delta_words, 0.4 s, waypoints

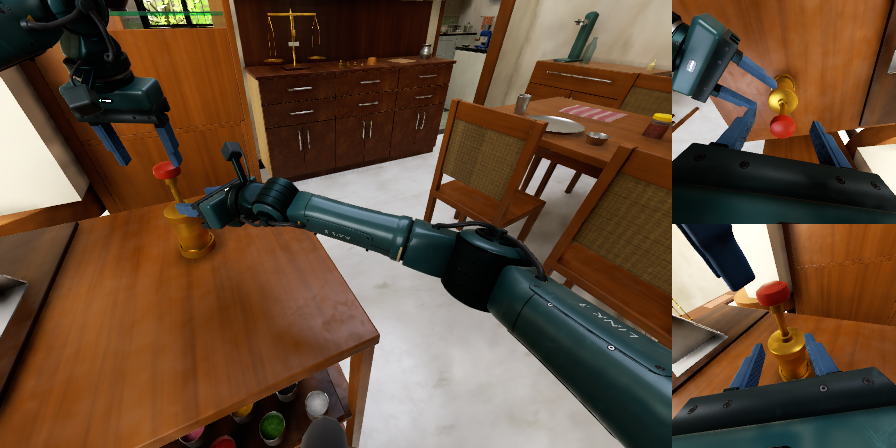R -268 291 456, -85 27 45, 47 0 88, 56. L -314 195 439, -4 98 18, -100 -3 -3, 75. Base. Camera 439, 0 61 79, 100 0 0

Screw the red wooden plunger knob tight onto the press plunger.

R right 33 up 5 near 17 tipnear 4 tipright 6 open 25 L right 8 up 13 near 49 tipaway 10 tipleft 1 open 5 B500500500
